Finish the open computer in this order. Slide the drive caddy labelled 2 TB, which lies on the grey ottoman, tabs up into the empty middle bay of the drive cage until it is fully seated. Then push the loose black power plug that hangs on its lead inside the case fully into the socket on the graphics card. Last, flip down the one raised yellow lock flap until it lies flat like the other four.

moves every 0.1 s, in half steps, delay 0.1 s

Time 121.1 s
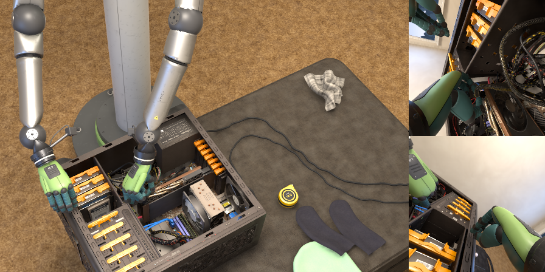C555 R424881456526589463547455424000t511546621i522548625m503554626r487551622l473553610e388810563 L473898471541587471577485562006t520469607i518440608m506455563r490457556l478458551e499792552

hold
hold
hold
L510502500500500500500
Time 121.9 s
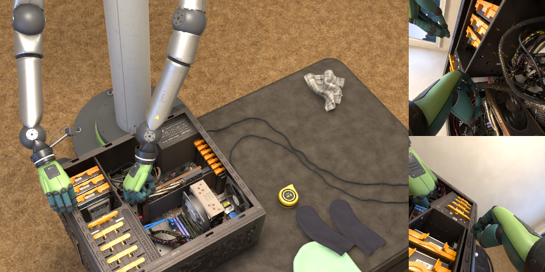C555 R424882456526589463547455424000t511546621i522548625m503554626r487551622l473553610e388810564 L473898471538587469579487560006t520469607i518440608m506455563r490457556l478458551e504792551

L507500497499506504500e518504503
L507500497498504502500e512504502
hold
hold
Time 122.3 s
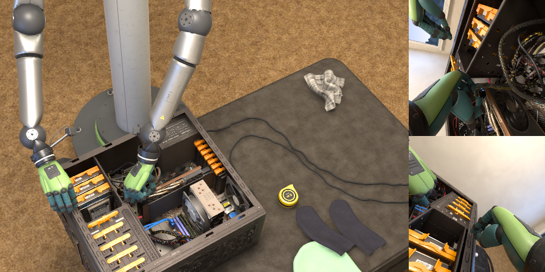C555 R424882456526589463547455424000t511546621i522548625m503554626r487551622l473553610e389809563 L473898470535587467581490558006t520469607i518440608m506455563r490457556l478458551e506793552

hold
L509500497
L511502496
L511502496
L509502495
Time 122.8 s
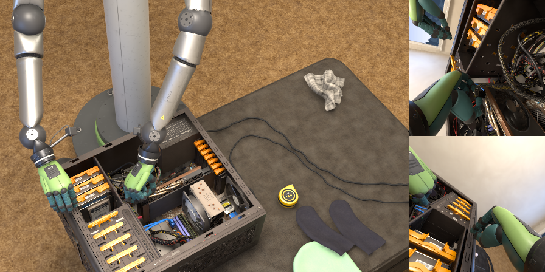C555 R424882456526589463547455424000t511546621i522548625m503554626r487551622l473553610e389810564 L473898470535587467581490558006t521469607i518440608m506455563r490457556l478458551e506793552

L509502497
hold
hold
Le505508507
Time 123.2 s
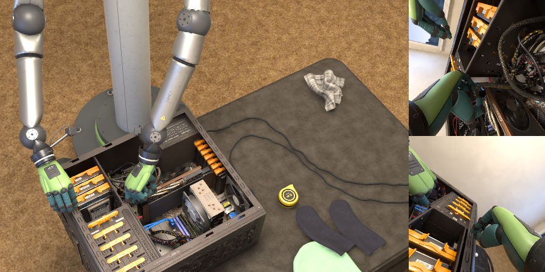C555 R424882456526589463547455424000t511546621i522548625m503554626r487551622l473553610e388810563 L473898470535587467581490558006t521469607i518440608m506455563r490457556l478458551e505793552

L508504499
L508506499
Le501512508
L508506499
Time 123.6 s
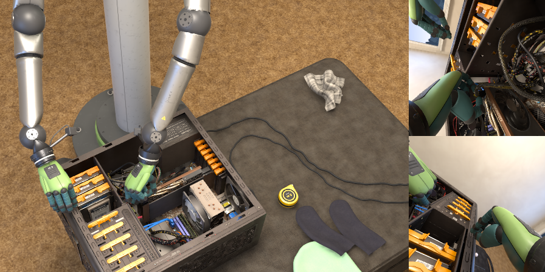C555 R424882456526589463547455424000t511546621i522548625m503554626r487551622l473553610e388810563 L473898470535587467581489558006t520469607i518440608m506455563r490457556l478458551e505794552

hold
hold
L508504499
L508502501t499480488i504520488
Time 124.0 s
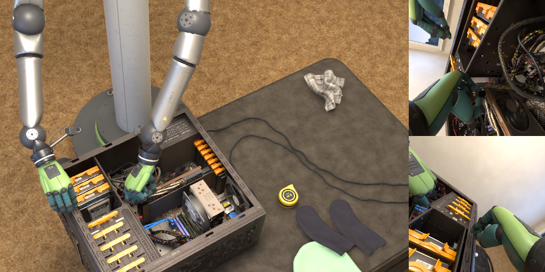C555 R424882456526589463547455424000t511546621i522548625m503554626r487551622l473553610e388810563 L473898470535587467581489558006t520469607i518440608m506455563r490457556l478458551e505795553

hold
L508502501
hold
L506504501
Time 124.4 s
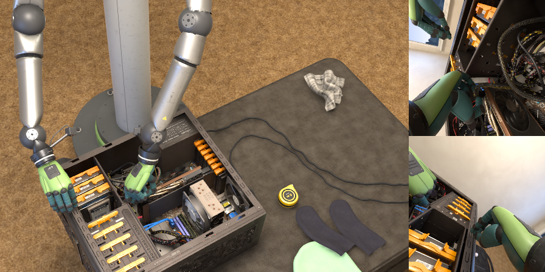C555 R424882456526589463547455424000t511546621i522548625m503554626r487551622l473553610e388810563 L473898470535587467581490558006t520468607i518440608m506455563r490457556l478458551e507795553

L506504501
L508506501
hold
hold
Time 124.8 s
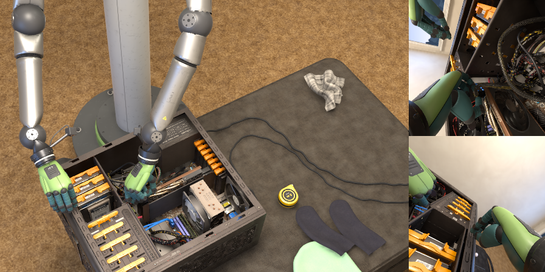C555 R424882456526589463547455424000t511546621i522548625m503554626r487551622l473553610e388810563 L473898470535587467581490558006t519468607i518440609m506455563r490457556l478458551e506795553

L508506501
L508508501
L508510501
L508510501
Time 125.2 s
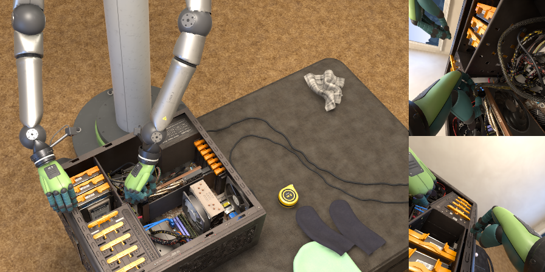C555 R424882456526589463547455424000t511546621i522548625m503554626r487551622l473553610e388810563 L473898470535587467581490558006t519468607i518440609m506455563r490457556l478458551e505795553

L508512501
hold
L508512503
Rt502500500
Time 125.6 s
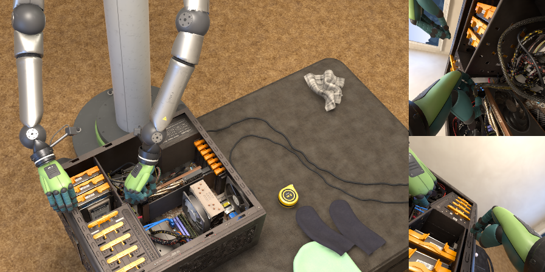C555 R424881456526589463547455424000t511546621i522548625m503554626r487551622l473553610e389810563 L473898470535587467581490558006t519468606i518440608m506455563r490457556l478458551e505795553

hold
hold
Rt501500500 L508508503
L508502503498500500500
L508498501496500499500
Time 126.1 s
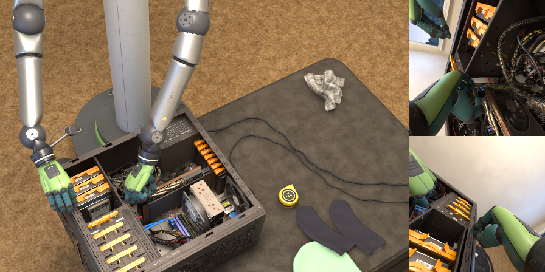C555 R424882456526589463547455424000t511546620i522548625m503554626r487551622l473553610e388810564 L473898470535587466581490558006t519468606i518440609m506455563r490457556l478458551e507795553

L510496500494502501500
L509498497494502501500
L511500494494502501500
hold
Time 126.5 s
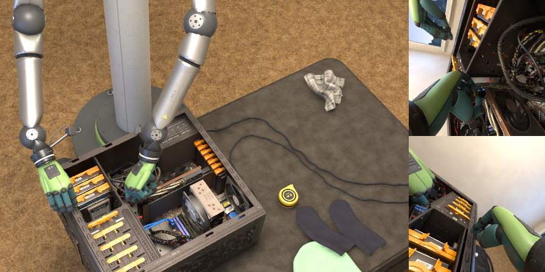C555 R424882456526589463547455424000t511546620i522548625m504554626r487551622l473553610e389809563 L473898470534586463581493558006t520468607i518440609m506455563r490457556l478458551e510797555

hold
hold
L509500495
L509502495
L509502495
